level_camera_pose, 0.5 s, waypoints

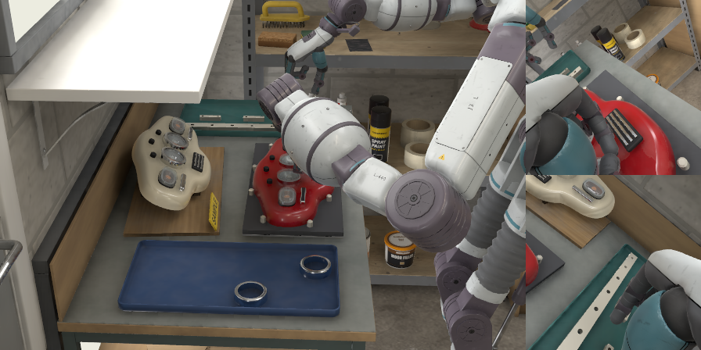R 107 805 1980, 0 100 0, -99 0 -12, 23, tips 21 28 153, 23 88 155, 8 54 93. L 87 846 1584, -1 100 0, -29 0 -96, 0, tips 24 -48 133, 29 -65 135, 9 -55 83. Base. Camera 925, 0 48 88, 100 1 0
R527701745500600500401500488023t500500500i500500500m500500500 L522712646499600500471500404000t500500500i500500500m500500500 B500500500

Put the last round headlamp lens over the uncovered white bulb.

Rm500501500 L521710645499600500515500401000t500500499m500499498
